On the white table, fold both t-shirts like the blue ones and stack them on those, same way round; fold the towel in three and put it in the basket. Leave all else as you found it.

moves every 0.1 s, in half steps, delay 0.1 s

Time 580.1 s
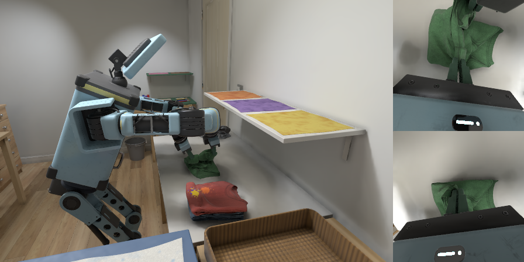C520 R521637526512595529525525407002e494566438 L493638520536588532526523406006e467586580

R503510490512498507500 L503510490508500506500e504490472
R503514490511500509500 L503510490508500509500e501498473
R504514488513500510500 L503512490508498509500e500502470
R504514488514498508500 L503514487508498506500
R504516485514498508500 L503514487508500506500
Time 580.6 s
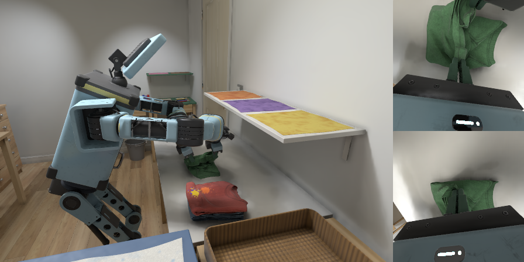C520 R522641523504591540524538411002e492572431 L493642517529587539525532409006e467586572

R504514485514498508500 L504514488509498507490
R503516487514496508500 L504516488508498509500
R504518488512496507500 L503516487507498508500
R504518488511498509500 L503514490506498505500
R504518488511498509500 L502514491506498505500
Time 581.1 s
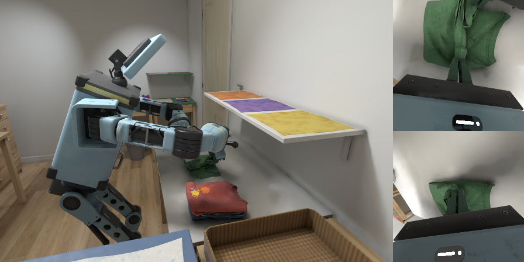C520 R523645519496586551523551417002e490579425 L494646514522586546524541412005e466587564

R504516488511498506500 L502516491506498505500
R502514491511498506500 L502514491506500505500
R502512494506498505500 L502510494505500504500
hold
R500500500
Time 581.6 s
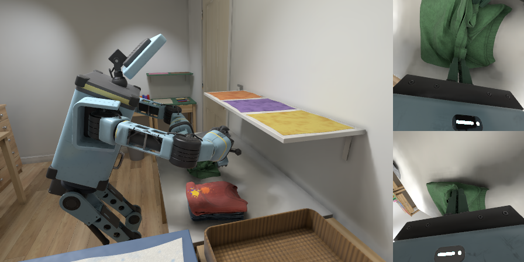C520 R524649517491582557522557421002e488584423 L495649512519585550523546414005e465589559

hold
hold
R500500500502500501505 L501500498500500500510
R500500500 L501500498500500500503
R500500497499500502508 L501500498e497508498
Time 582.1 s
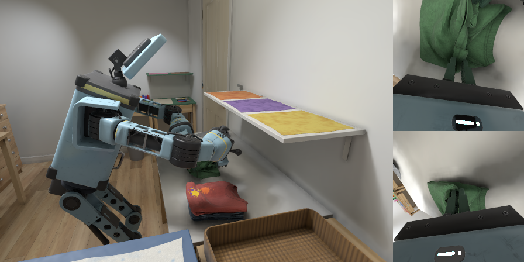C520 R524649517490581557521558421005e488585423 L495649512519585550523545414014e465589559

L501500498500500500497e496514499
R500498497500500500505 L501500498500500500511e497512498
R500500497 Le498506499
R500498497 L500498497
L500500497
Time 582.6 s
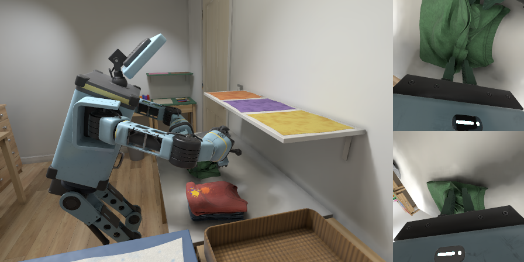C520 R524648517490582557521558421018e488584422 L495649512519585550523545414018e464591558

hold
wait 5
R502500501
hold
hold
hold
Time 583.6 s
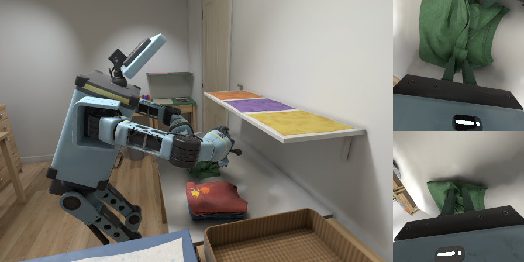C520 R524648517490582557521558421018e488584422 L495649511519585550523545414018e464591558

R501492493497502498500 L502490494497500498500
R502482484494504495503 L501480488491502495503e507482508
R503474482493504492500 L503476487488502493500e510472513
R503476487492504491500 L503476490488500493500e509476515
R502478491489504489500 L503476492488502493500e508476519
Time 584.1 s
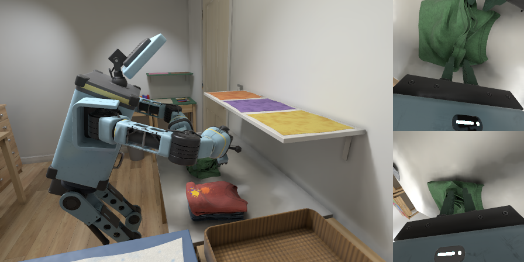C520 R524644513496585553522552417021e488579420 L496644509523587543524537411021e466587560

R501478498486502489504 L502476497486502492504e509474525
R500476503486502489500 L502476501487502490500e509474527
R497478508483502489500 L498478506489502491500e508478529
R496480512483504489500 L497480508489502491500e507482531
R495482519484504488504 L496480512489500491503
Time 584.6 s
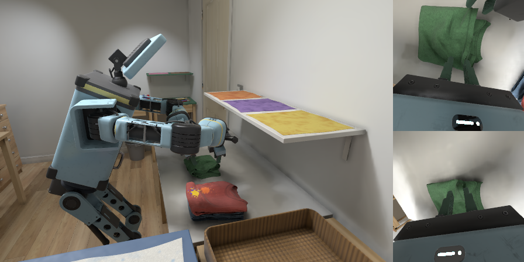C520 R524638514507591540524537410025e490571423 L496638509532589532525525406025e468580568

R493484522483502489500 L495484516491500493500
R492484527485502491500 L495486519491502493500
R494486528486502492500e510468543 L495488519491502493500
R494490528487502490500e508472542 L495490519492500494500
R497494518 L496494512
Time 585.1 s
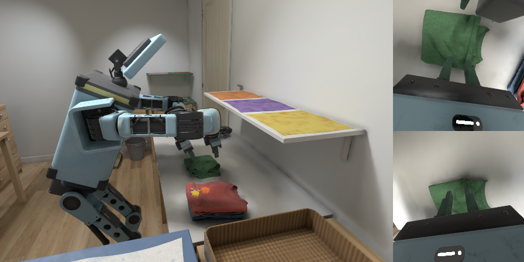C520 R522634522518595527525522406029e493563434 L494634514538589524526514404028e468579578

L499500504498500499503
L501500498
hold
hold
hold
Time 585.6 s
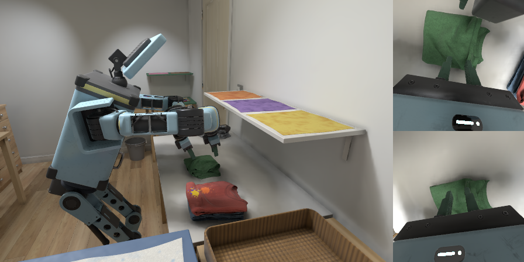C520 R522634522518595526525521406029e493563435 L494634515539589523526513404031e468579579

R498500506496484499503 L496500505
R497500510491470495500 L494500508
R496500512492466494500 L493498512498500499500
R496500512492466494500 L493498512
R497502513492464494500 L493500509498500499500
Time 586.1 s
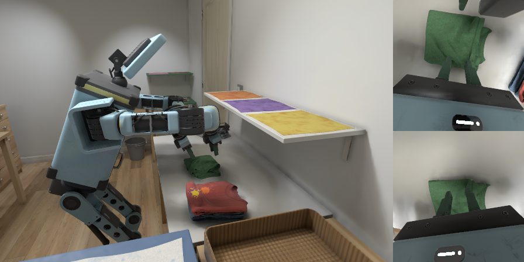C520 R521634524516596524548514413032e494563438 L493633517539589522526513404031e468579582

R497502513492464494500 L493500509498500499503
R496502512491466495500 L493500512498500499500
R496500512491466495503 L493498512
R496500512492466494500 L493498512498500499500
R497500513492466494500 L493498509
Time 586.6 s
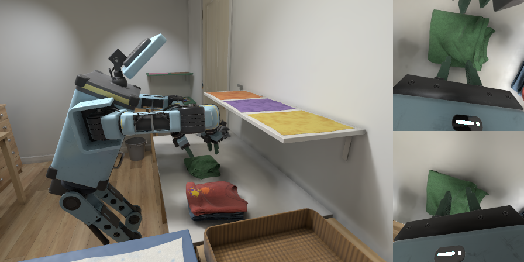C520 R520634528513597521575505434035e494563443 L491633520541589521526511404034e467579586

R499502512492466494500 L493500509497500500500
R497502510492466494500 L494500511
R496502512492466494500e501494518 L494500511498500499500
R499500512491466495500e500492520 L491500511498500499503
R499500512491466495500e500496520 L491498511498500499500
